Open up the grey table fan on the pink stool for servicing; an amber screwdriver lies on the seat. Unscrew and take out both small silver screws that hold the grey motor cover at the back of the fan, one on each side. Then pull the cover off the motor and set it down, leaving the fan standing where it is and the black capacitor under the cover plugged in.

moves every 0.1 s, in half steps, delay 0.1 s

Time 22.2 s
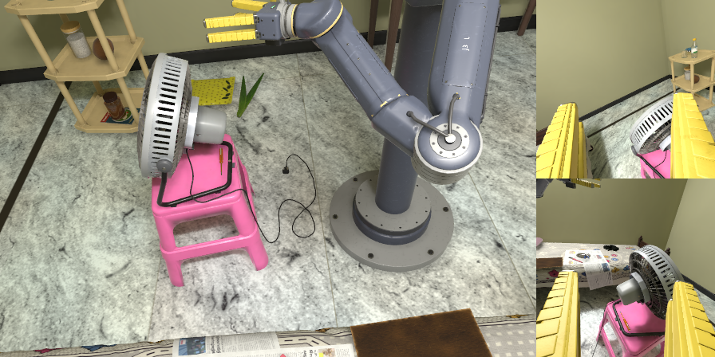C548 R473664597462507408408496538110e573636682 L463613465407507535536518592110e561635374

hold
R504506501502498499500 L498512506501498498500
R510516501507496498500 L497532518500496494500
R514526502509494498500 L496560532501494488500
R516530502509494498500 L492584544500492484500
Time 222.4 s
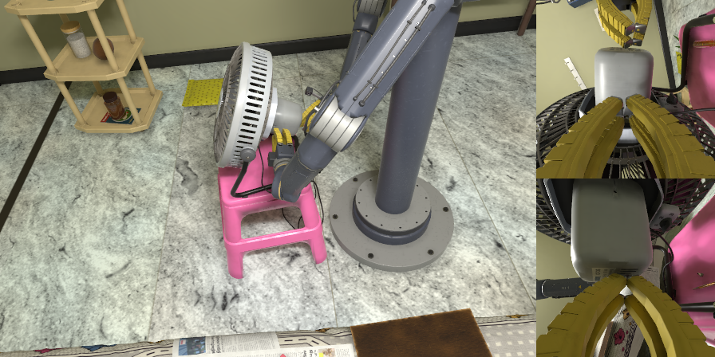C548 R507748526428498431480596518000e580689620 L487737504492504600478597494004e523658422

L508552477462482481500
L497556487460480481500
L489560501460480481500
L480560511460482479500
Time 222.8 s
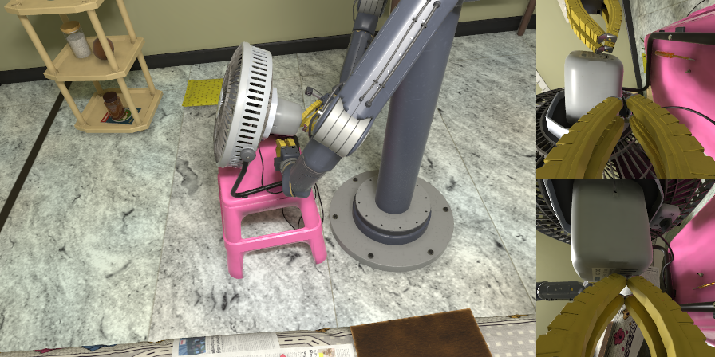C548 R507748526428498431480596518000e580689620 L489747500482531593493594468004e524653413

L477562517460482479500
L475564516458480480500
L476566514458480480500
L477564515460482481500
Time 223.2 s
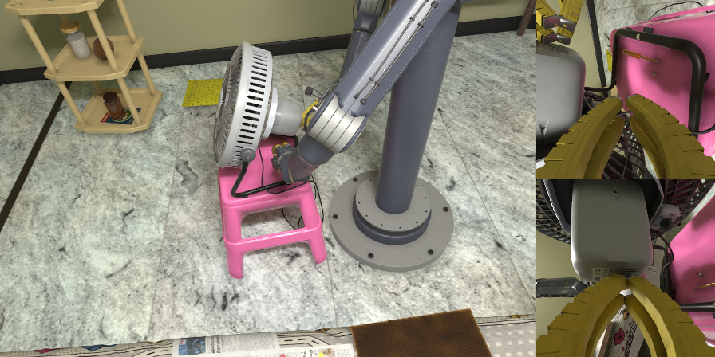C548 R507748526428498431480596518000e580689620 L484760503477558578512581443004e521653417

L477562515462482481500
L479562515463484484500
L483562516471486486500
L488558515478490490500
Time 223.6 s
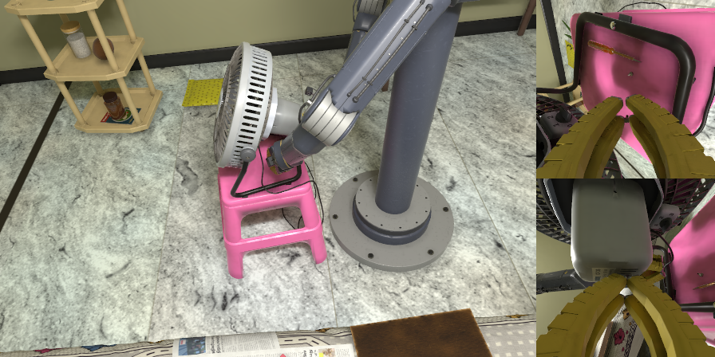C548 R507748526428498431480596518000e580689620 L480773506477579557529561427004e518657428

L491550512485492494500
L494538509490496497500
L498528501
L498516501
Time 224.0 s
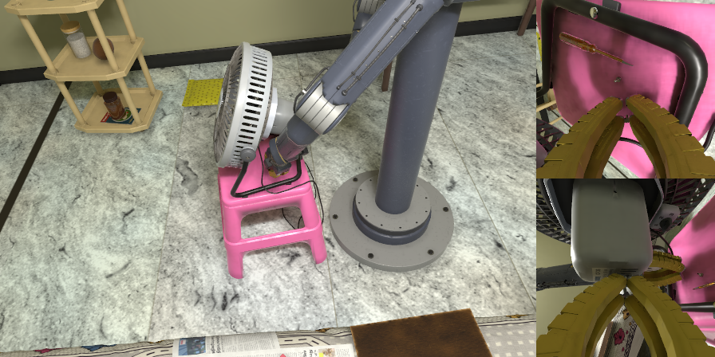C548 R507748526428498431480596518000e580689620 L478783509479586546537551422004e516660441

L498508499
hold
hold
hold
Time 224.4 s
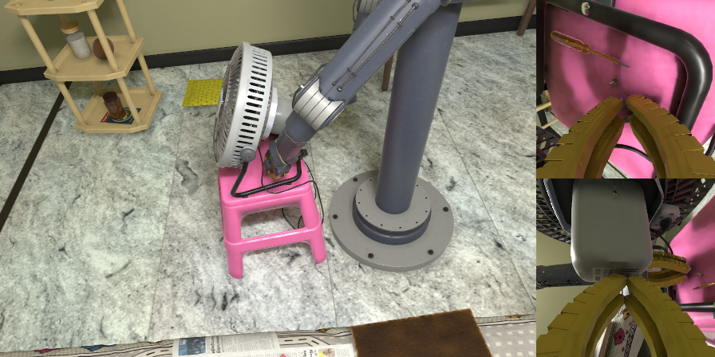C548 R507748526428498431480596518000e580689620 L477786509479586546536550422004e515661445

L502500501500500500512
L500498500
L501498498
L501496498
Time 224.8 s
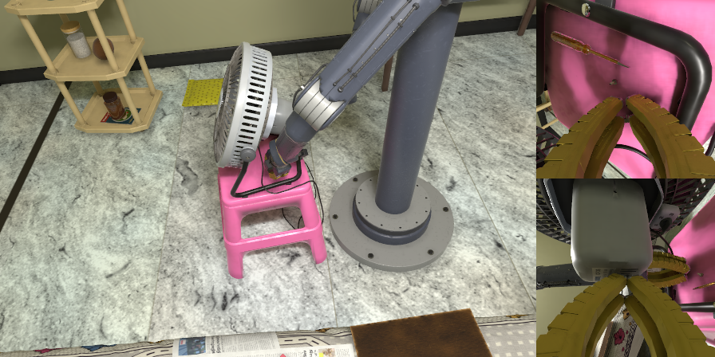C548 R507748526428498431480596518000e580689620 L478785509479586546536550422004e515661444

L508478494
L512454487498500499519
L525428469
R498498499 L541414457500500500526
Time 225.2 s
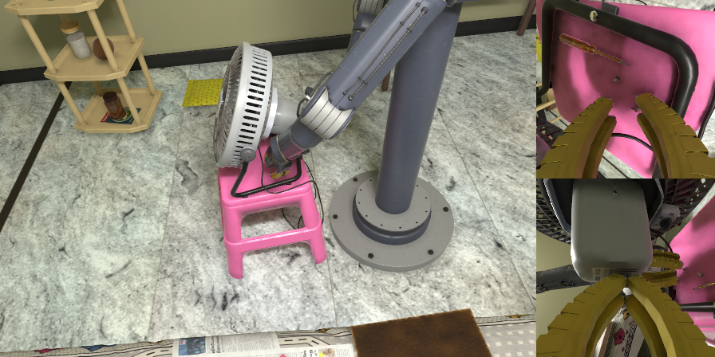C548 R507748526428498431480596518000e580689620 L479779507479587545537549421034e518661436

L552410444
L562414440502500501533
L565416437
L569418436502500499533
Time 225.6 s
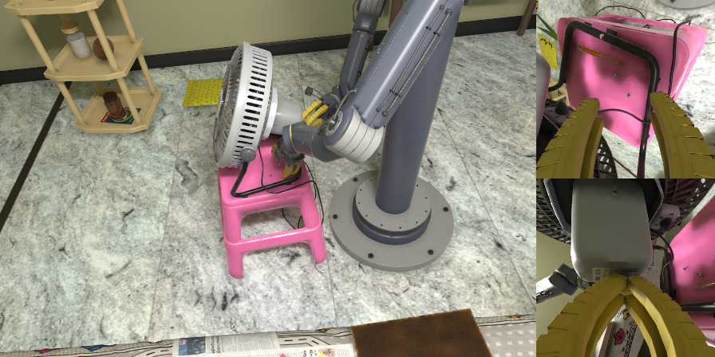C548 R507748526428498431480596518000e580689620 L490761495478587544537549421072e529656411

L567418437e546444407
L566422439501500498524
L555436450
L543452464
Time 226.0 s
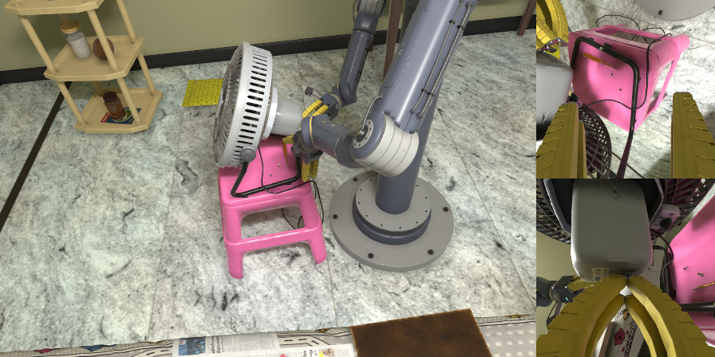C548 R507748526428498431480596518000e580689620 L503744482478587544537549421110e540646391

L524476481
hold
hold
hold
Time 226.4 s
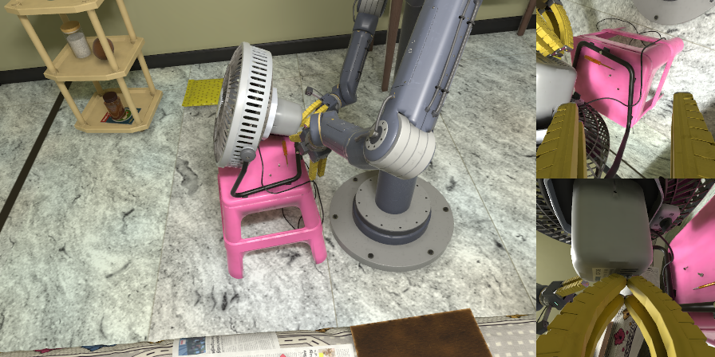C548 R507748526428498431480596518000e580689620 L507740479478587545537549421110e545641385

L502500501
L502500501500502500500
L503500503499506502500
L503502503497510505500
L505502505494514509500
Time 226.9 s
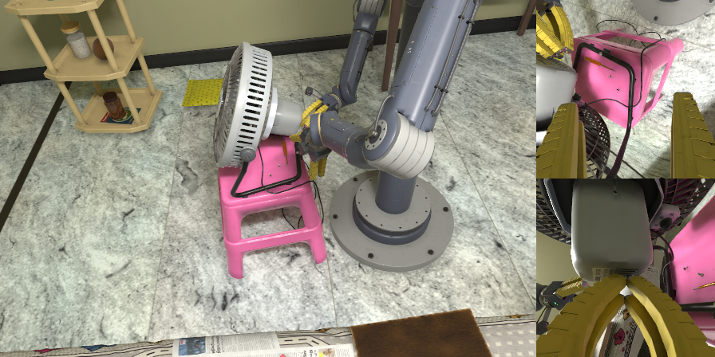C548 R507748526428498431480596518000e580689620 L507740479479587545536550421110e545641385

L509504506493520511500e505510505
L510504509491526512500e507512506
L512506509488530515500e506514508
L511504511487534519500e504514509
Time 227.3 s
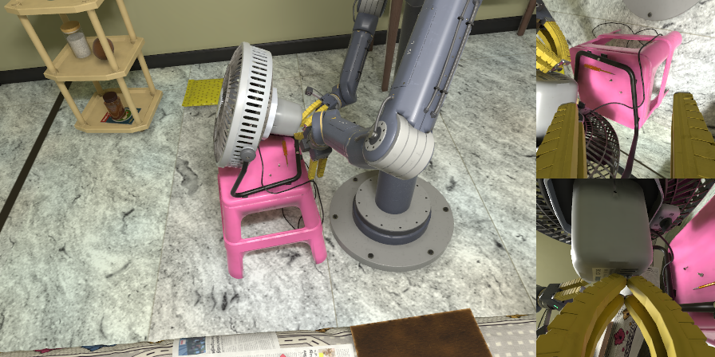C548 R507748526428498431480596518000e580689620 L509740480479588543521547414110e545643386

L513506512484540521500e506516510
L513504514484544523500e506518510
L512504516481548526500e507520512
L512502516480550528500e507520512
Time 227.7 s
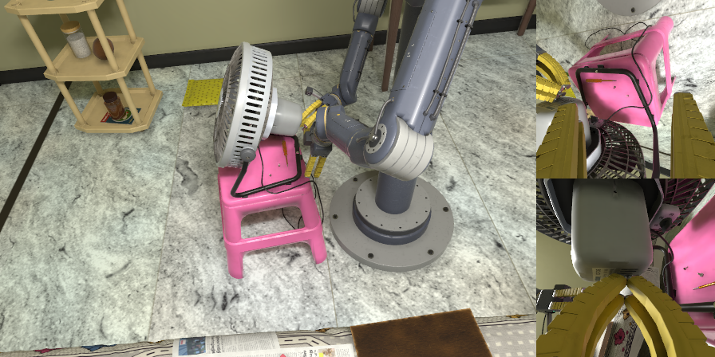C548 R507748526428498431480596518000e580689620 L511741483478589540489538408110e546646388

L512502516478554529500e509522513
L512500518475556531500e510524515
L511498520473558530500e512526516
L509496519473560532500e512526516
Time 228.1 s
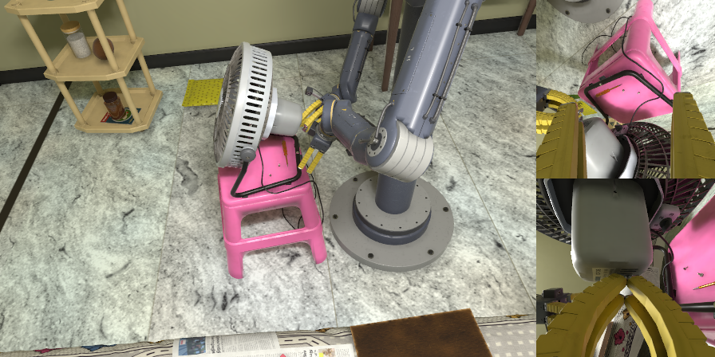C548 R507748526428498431480596518000e580689620 L514742486473590535449518416110e548650390

L507494519470562533500e514526516
L509492521470564535500e516528519
L505488520468564535500e516528519
L504484518466564534500e518528519
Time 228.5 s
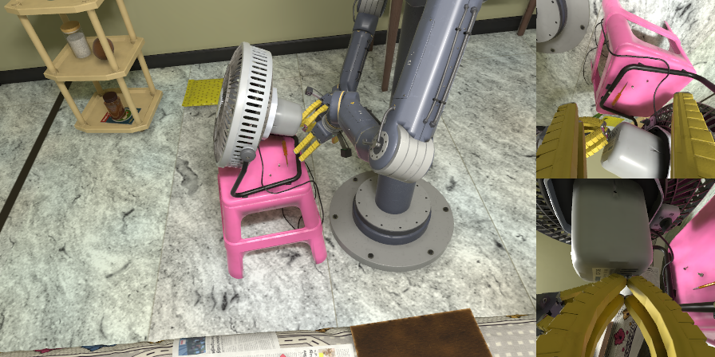C548 R507748526428498431480596518000e580689620 L516741490467589530417487446110e550656394

L501482519464562534500e518528519
L502480517462560535500e520528520
L500478516462558535500e521528520
L498476516460558535500e521528520
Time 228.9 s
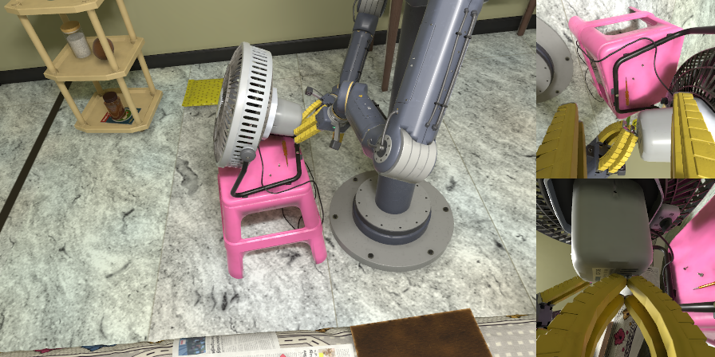C548 R507748526428498431480596518000e580689620 L516737494457587524410457494110e554661398

L498474514458556532500e521526520
L496470514458552532500e521526520
L497468512457548530500e523526521
L496468507457544530500e524524519
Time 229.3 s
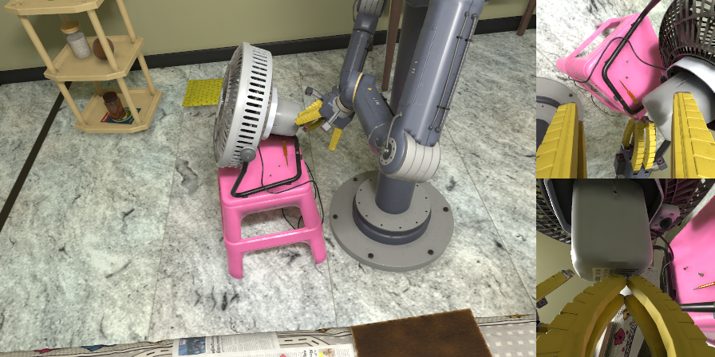C548 R507748526428498431480596518000e580689620 L516731497446582519429443542110e558666402

L496466507457542528500e524522519
L497466505458538526500e522522518
L497466503459534522500e522520518
L498468501459532520500e522518518
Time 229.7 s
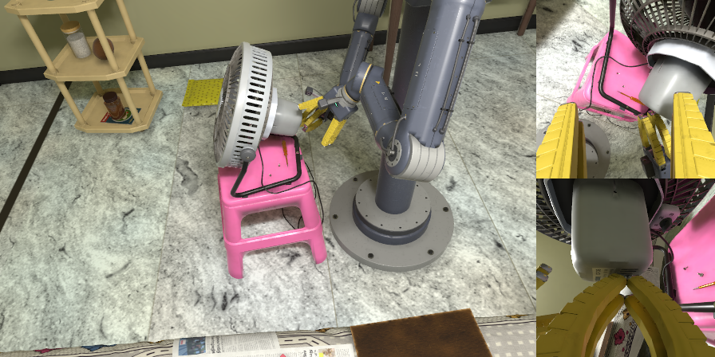C548 R507748526428498431480596518000e580689620 L515724498435575513458451576110e562671405

L498468501462528519500e521518516
L498470499462524517500e519516515
L499472498465522515500e517514515
L499474498469518515500e515512512
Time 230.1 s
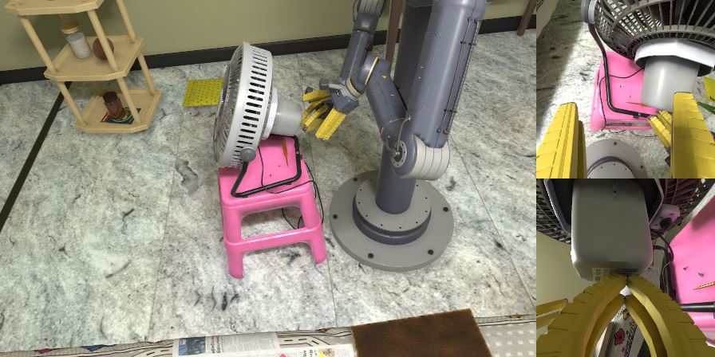C548 R507748526428498431480596518000e580689620 L514718498428569507481471594110e566674409

L501476498474516512500e516510510
L499478498477512510500e512510509
L499482498480510507500e510508509
L501488498484508506500e509506506
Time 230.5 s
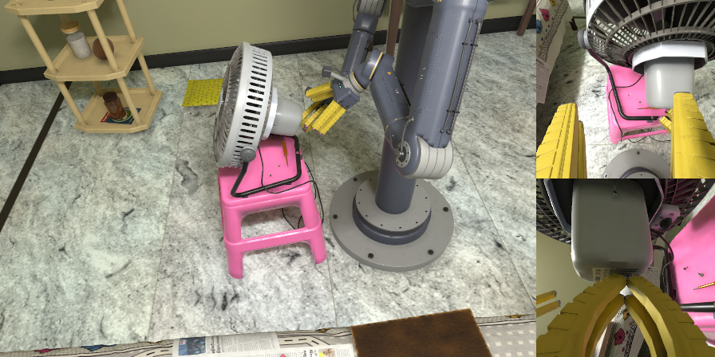C548 R507748526428498431480596518000e580689620 L514713498423564503495490599110e569676411

L501490498486506505500e507504506
L501492498491504504500e505504503
hold
hold
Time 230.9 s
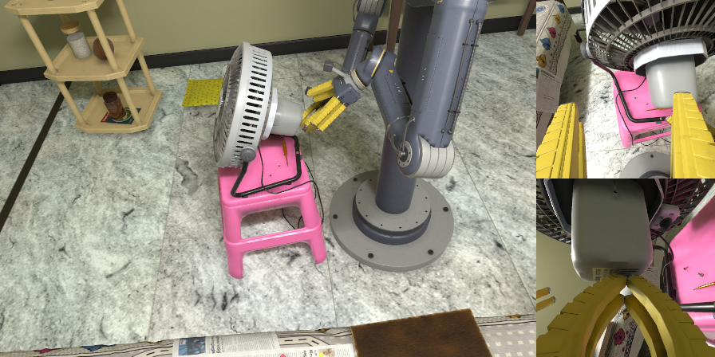C548 R507748526428498431480596518000e580689620 L514710498421561500500500600110e570677412

hold
L498510522
L495520550
L492530583
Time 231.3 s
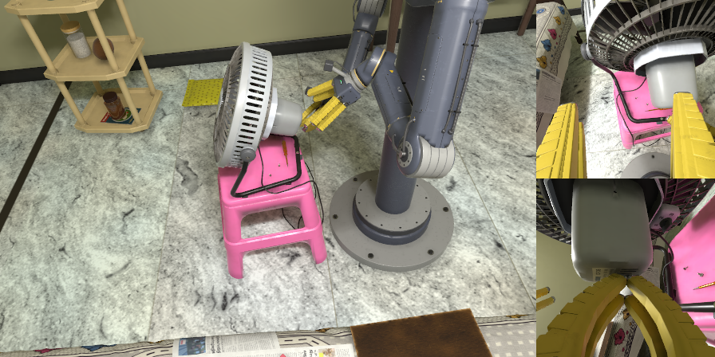C548 R507748526428498431480596518000e580689620 L514711499421561500500500600110e571678413

L490538599
L489546603501500498500e481536601
L486550591
L478558560
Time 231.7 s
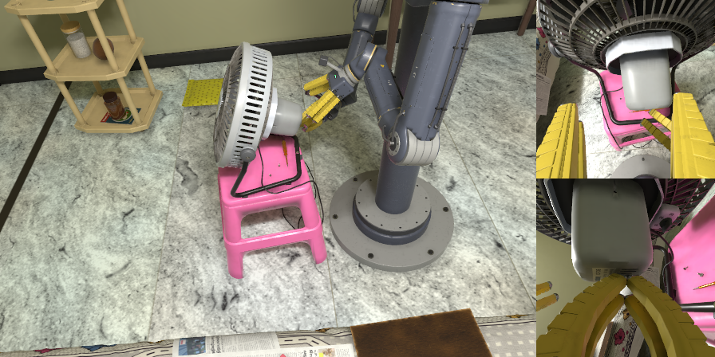C548 R507748526428498431480596518000e580689620 L512718517421561500500500600110e569686432

L472566528
L465566505
L462558502
L459550499
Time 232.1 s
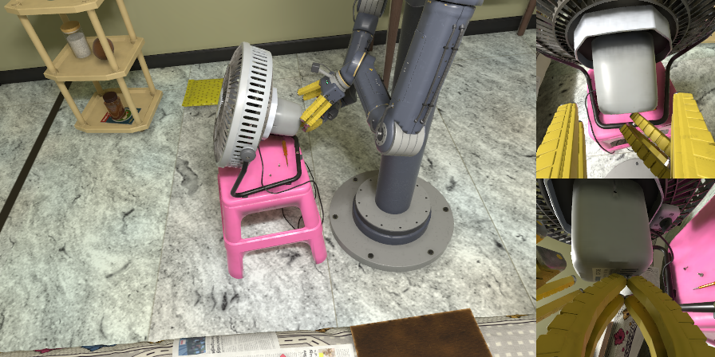C548 R507748526428498431480596518000e580689620 L507731526421561499499500600110e563688441

L459544499
L465534499
L475524500501502498460e474492503
L488512499500502500460e482494499
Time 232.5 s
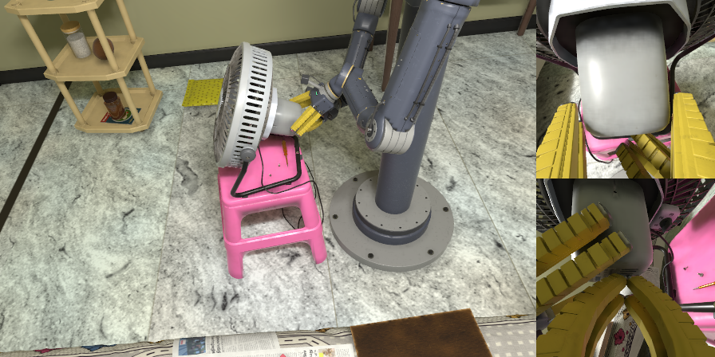C548 R507748526428498431480596518000e580689620 L498741526421561500500500600110e558686443

L496504499500500500460
L500502500501500498460
L499502498500500500490
L499500496500500500490
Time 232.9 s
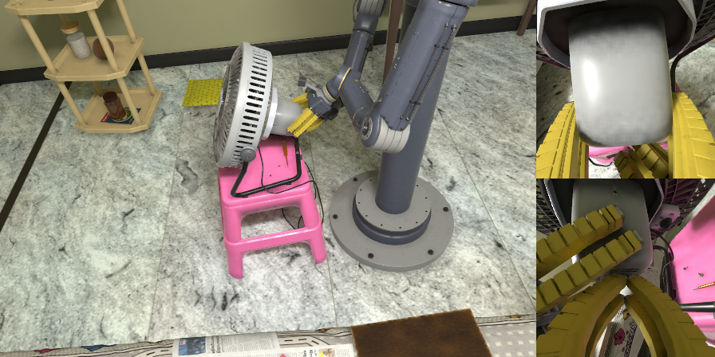C548 R507748526428498431480596518000e580689620 L497742526421562500500500600100e555685443

L501500496500500500490
hold
hold
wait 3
R507502504 L501500498
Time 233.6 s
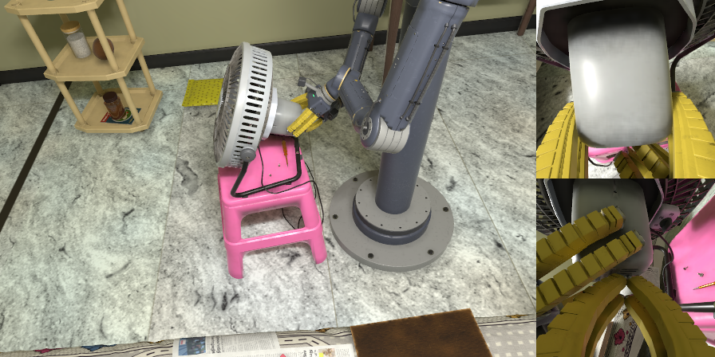C548 R507748526428498431480596518000e580689620 L497742526421562501500500600099e555685443

R517502513 L500500500
R523500537
R522496564
R513488590
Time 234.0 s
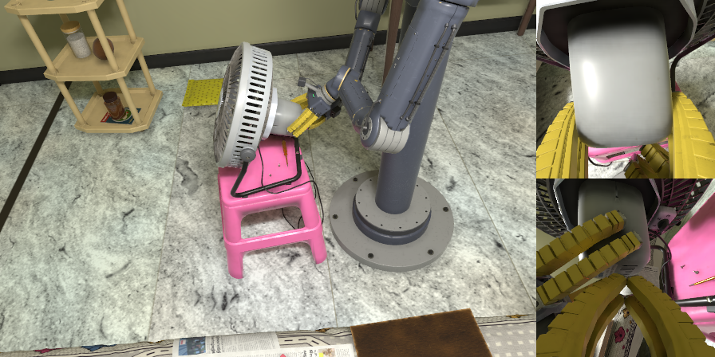C548 R510748531428498431480596518000e582688623 L497742526421562501500500600099e555685443

R505480605e502464583
R501478612500500500500e497456588 L502500501
R499474612503500497510e500450591 L504502501
R499462603512500485509e513432607 L506502500
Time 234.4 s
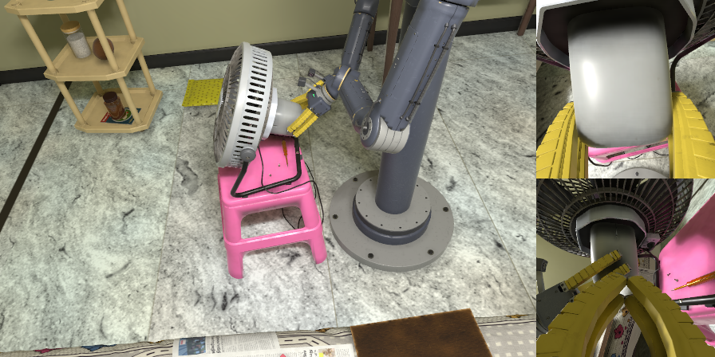C548 R511744552428499431481596519000e584681639 L497742526421562501500500600099e555685443

R494448598522500473518e524414620 L508502500
R494438592526502466500e530404618 L508502500
R494438583526502464527e540410598 L508504500
R498454560520500472500 L506502500
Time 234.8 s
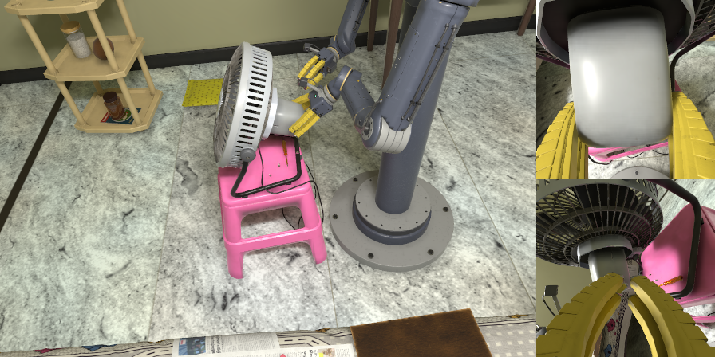C548 R510733572429524434500594533014e588665662 L498743526421562501500500600099e556686443

R501472535512498485500
R498484522507500489500 L502500501
R497484520506500491500 L502502501
R497484512506500491500 L504502501
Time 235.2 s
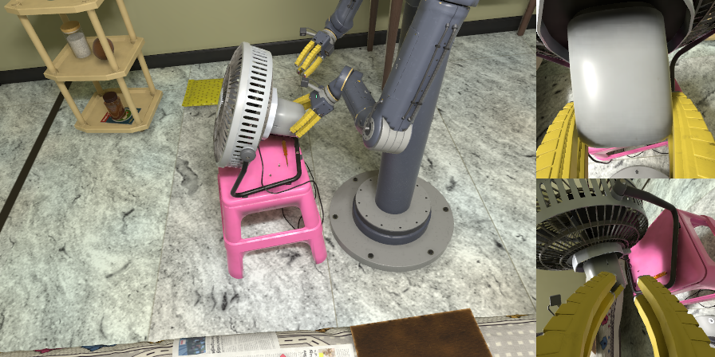C548 R510727580433539436512590542028e595655671 L499743526421562501500500600099e557686443

R496484514506500491500
R503484519506500491500 L504500499
R501486527506500491500
R497478534509500488507e543508478
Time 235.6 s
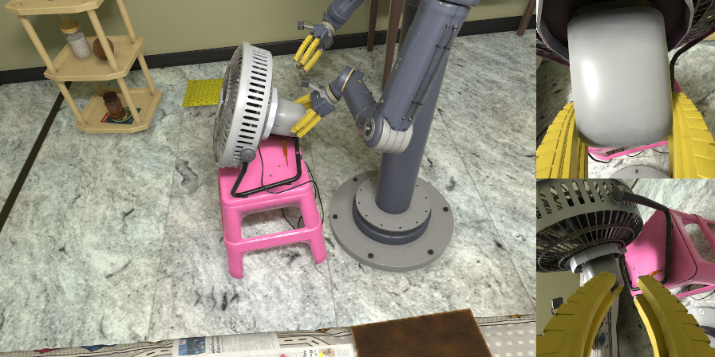C548 R510724584436546438517587546028e611660664 L500743526421562501500500600099e557686443

R496462553518500478500
R498452570525502469512 L502500501
R494454569524502471500
R496464553518502478500e476468537
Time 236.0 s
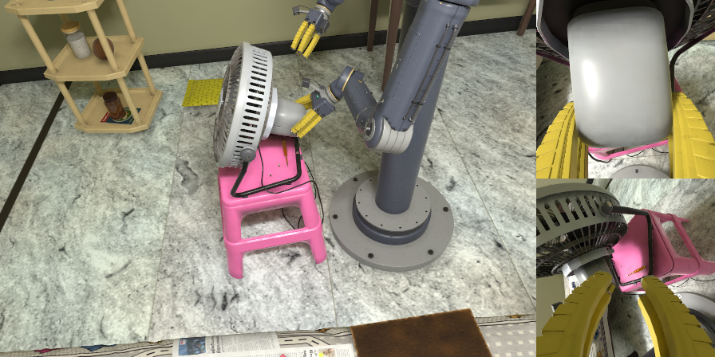C548 R509716595445563445531576557041e617658664 L500743526421562501500500600099e557686443

R499478529
R499492510503500495500
hold
R498500499500500500500
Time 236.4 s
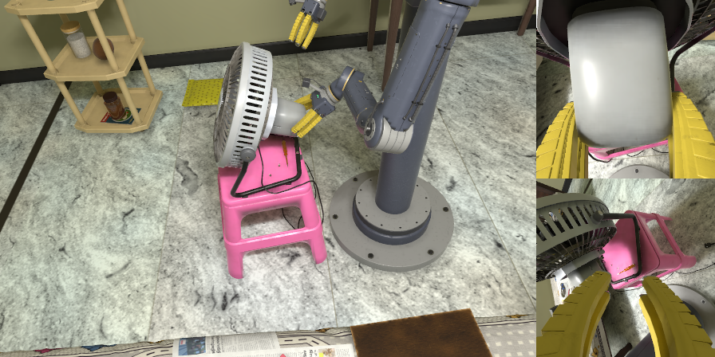C548 R509712601450571450537570561041e614654669 L500743526421562501500500600099e558686443

L502500501
L513504499
L525510500
L539516500
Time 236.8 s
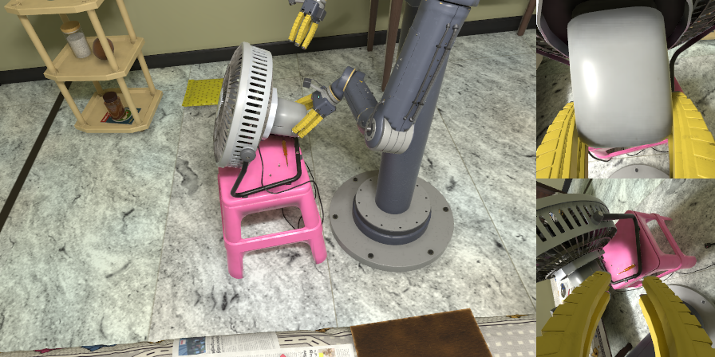C548 R509712601450570450537570561041e614654669 L502744526421562501500500600099e558686443

L549520501
L554522500
L552520499
L544518499
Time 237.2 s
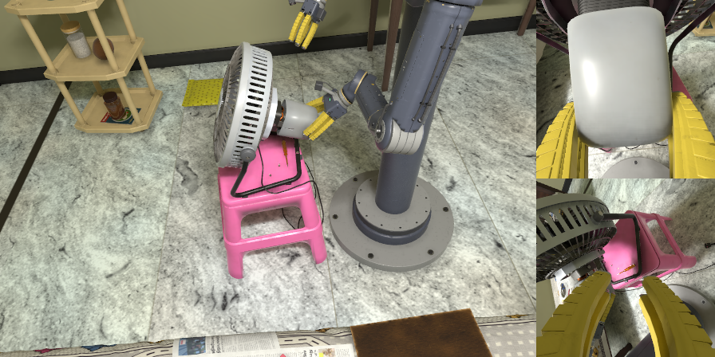C548 R509712601450570450537570561041e614654669 L511748526421562501500500600099e564688443

L535514499
L518508501
hold
L500500500
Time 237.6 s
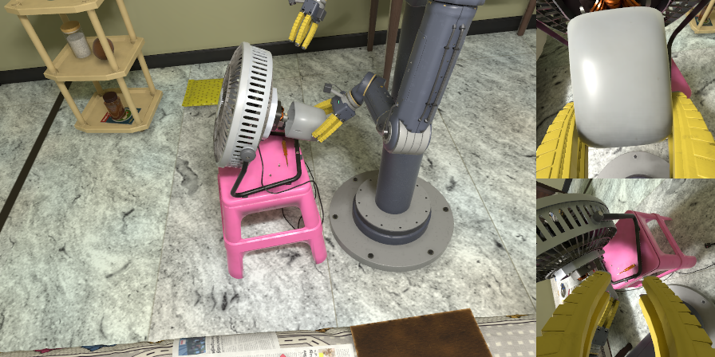C548 R509712601450570450537570561041e614654669 L517750526421562501500500600099e569690443

hold
L501498496500498500500
L506492479501494498500e504498485
L511486453501490498500
L517480420503484497500
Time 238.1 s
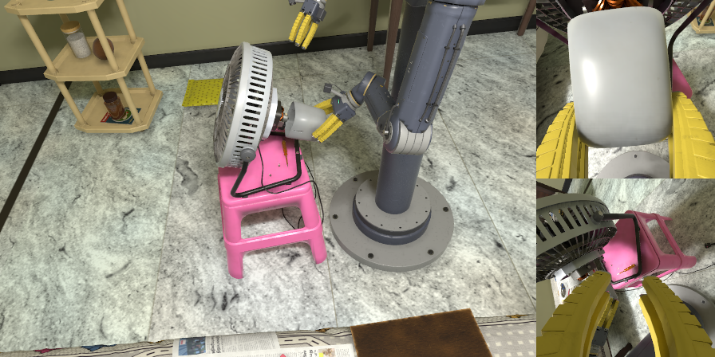C548 R509712601450570450537570561041e614654669 L518750525422562499499500600099e570689443

L523474399503478497500
L526472387503474497500
L528474387503472497500e553478427
L529476386503472495500e550474429
